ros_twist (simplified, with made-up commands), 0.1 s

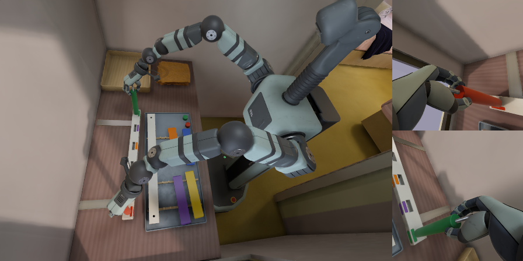R 650 -254 1004, 0 1 -100, 91 41 0, 21, tips 12 22 104, 20 56 105, 5 55 105, -9 37 47. L 664 274 1004, 0 1 -100, -72 -69 0, 21, tips 13 -20 104, 20 -53 105, 6 -54 105, -8 -35 48. Base. Camera 545 391 1727, -22 -49 -84, -98 11 19

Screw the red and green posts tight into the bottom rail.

right_twist: {linear: {x: -0.003, y: 0.000, z: 0.000}, angular: {x: -0.01, y: 0.06, z: -2.16}}
right_gripper: {position: 0.006}
right_thumb: {thumb_x: 0.000, thumb_y: 0.000, thumb_z: 0.000}
right_index: {index_x: 0.002, index_y: -0.010, index_z: -0.001}
right_middle: {middle_x: 0.000, middle_y: 0.000, middle_z: 0.000}
right_ring: {ring_x: 0.000, ring_y: 0.000, ring_z: 0.000}
left_twist: {linear: {x: -0.005, y: -0.006, z: 0.000}, angular: {x: -0.03, y: 0.02, z: -2.17}}
left_gripper: {position: 0.006}
left_thumb: {thumb_x: 0.000, thumb_y: 0.000, thumb_z: 0.000}
left_index: {index_x: 0.000, index_y: 0.000, index_z: 0.000}
left_middle: {middle_x: 0.000, middle_y: 0.000, middle_z: 0.000}
left_ring: {ring_x: 0.000, ring_y: 0.000, ring_z: 0.000}
cmd_vel: {linear: {x: 0.000, y: 0.000}, angular: {z: 0.00}}
